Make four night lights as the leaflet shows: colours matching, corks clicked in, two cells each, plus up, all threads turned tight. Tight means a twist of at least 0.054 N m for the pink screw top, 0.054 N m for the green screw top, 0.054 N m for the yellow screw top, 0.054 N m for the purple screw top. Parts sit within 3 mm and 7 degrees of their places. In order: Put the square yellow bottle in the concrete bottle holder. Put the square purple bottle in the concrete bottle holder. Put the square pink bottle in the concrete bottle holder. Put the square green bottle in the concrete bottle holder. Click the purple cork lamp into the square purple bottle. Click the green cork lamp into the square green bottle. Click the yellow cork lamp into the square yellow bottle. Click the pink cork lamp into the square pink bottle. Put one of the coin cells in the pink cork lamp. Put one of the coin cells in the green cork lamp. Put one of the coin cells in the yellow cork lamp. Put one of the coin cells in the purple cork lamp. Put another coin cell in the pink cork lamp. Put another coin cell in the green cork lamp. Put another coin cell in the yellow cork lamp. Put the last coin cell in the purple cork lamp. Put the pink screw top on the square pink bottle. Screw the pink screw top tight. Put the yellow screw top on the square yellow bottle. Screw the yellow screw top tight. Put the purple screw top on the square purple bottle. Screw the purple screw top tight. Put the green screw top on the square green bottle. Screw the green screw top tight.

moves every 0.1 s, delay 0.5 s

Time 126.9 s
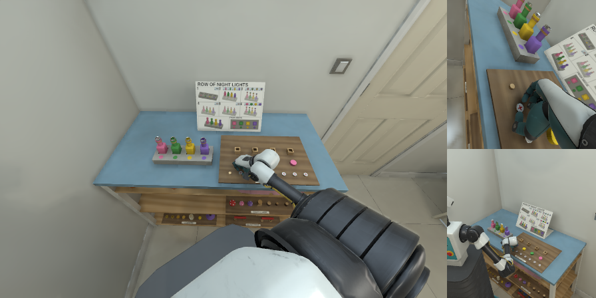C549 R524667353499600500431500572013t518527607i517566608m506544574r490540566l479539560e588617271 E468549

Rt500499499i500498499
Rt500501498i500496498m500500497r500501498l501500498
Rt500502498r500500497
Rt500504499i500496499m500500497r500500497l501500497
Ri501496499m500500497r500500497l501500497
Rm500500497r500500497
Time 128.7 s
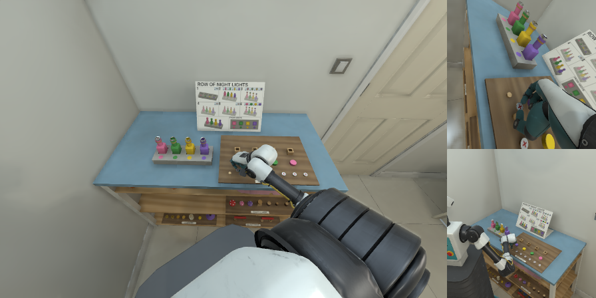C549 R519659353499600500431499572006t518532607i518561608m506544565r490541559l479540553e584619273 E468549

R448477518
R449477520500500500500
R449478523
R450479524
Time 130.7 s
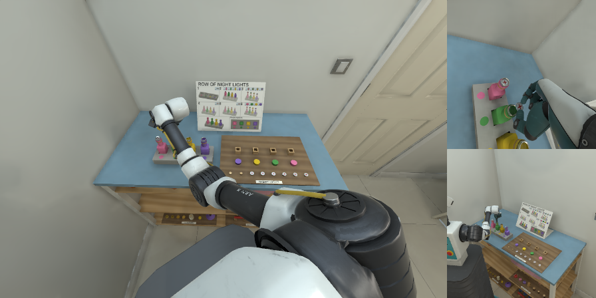C549 R439631385500600500431500572006t518532607i518561608m506545565r490542558l478541553e491604302 E468549

hold
R501498497
hold
R499498498
hold
R499500498
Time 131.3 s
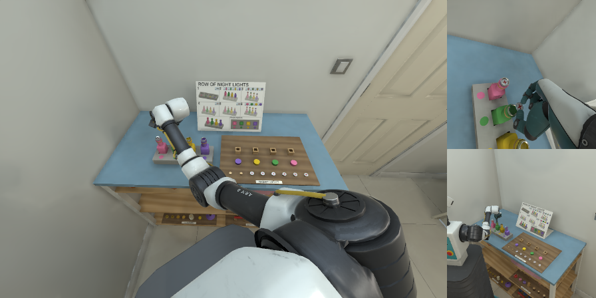C549 R439631385500600500431500572006t518532607i518561608m506545565r490542558l478541553e491604301 E468549

R499503497
R499506496
R500508497
R500508498
R500507499
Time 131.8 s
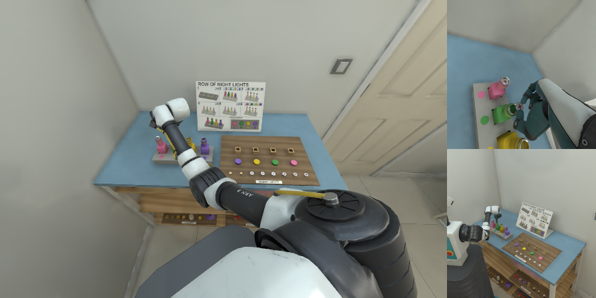C549 R439631385500600500431500572006t518532607i518561608m506545565r490542558l478541553e492604301 E468549

R500504499
hold
Rt500501499i500498499
Rt500500499i500499500
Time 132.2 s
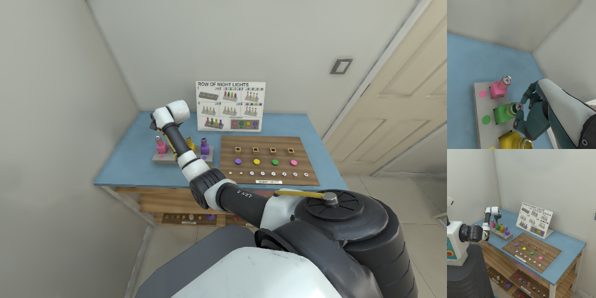C549 R439634384500600500431500572006t518532607i518561608m506545565r490542558l478541553e492605300 E468549

Rt500498500i500502500
Rt500495500i500505500
Rm500500501r500500501l500500501
Rt500498500m500499505r500498503
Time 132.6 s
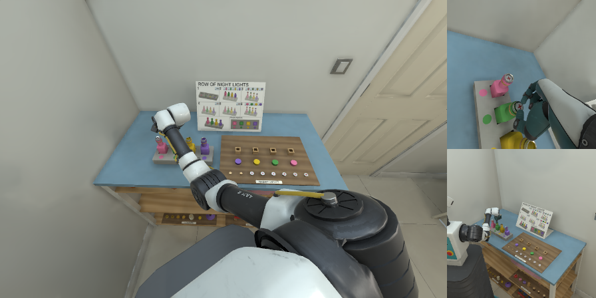C549 R439636385500600500431500572006t518532607i518561608m506545565r490542558l478541553e492606300 E468549

Rm500500506r501497504l500499502
Rm500500506r500497504l501498503
Rm500500505r500500502l501498503
Rr500500502l501499503
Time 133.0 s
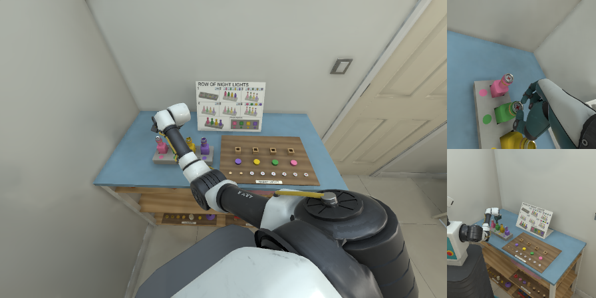C549 R439636385500600500431500572008t518531606i518562608m506545565r490542558l478541553e492606300 E468549

Ri499500499r500500502l500500502
Rr500500502l500500502
hold
Rr500501501l500500502
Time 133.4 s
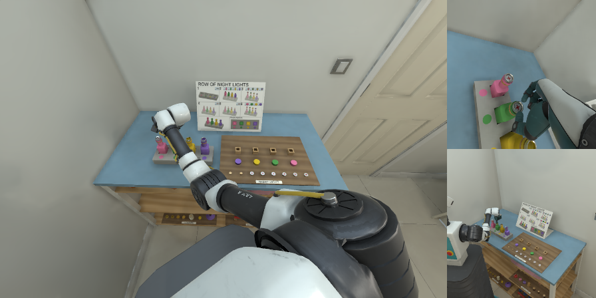C549 R439636385500600500431500572013t518527606i518566608m506544571r490539562l478540555e492606300 E468549

R500492498r500501501
R503485496r500501501
R515479490500502500500
R530480482500505500500
R543489475500506500500
R549500472500506500500
